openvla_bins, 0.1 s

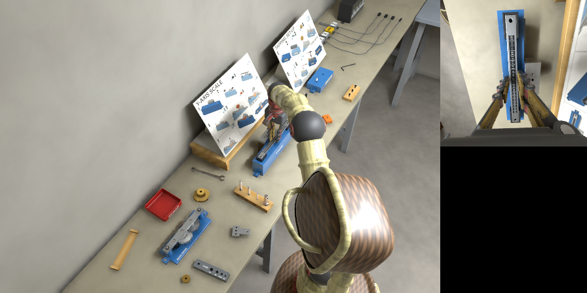R 252 -41 1833, 6 66 75, -82 -40 42, 19. Base. Camera 1472, -7 -66 -75

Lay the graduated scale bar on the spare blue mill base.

128 128 128 128 128 128 65 128 128 128
